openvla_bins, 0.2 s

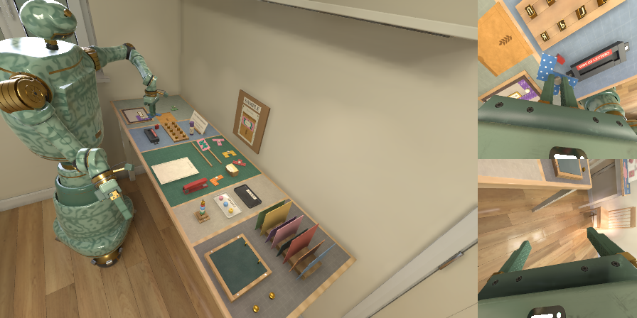R -373 184 724, 49 87 10, 47 -16 -87, 110. L -545 -289 1376, -15 79 59, -12 58 -81, 14. Base. Camera 777, 15 -79 -59

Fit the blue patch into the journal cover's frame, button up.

128 128 128 128 128 128 255 98 108 149 133 100 107 1 128 128 128
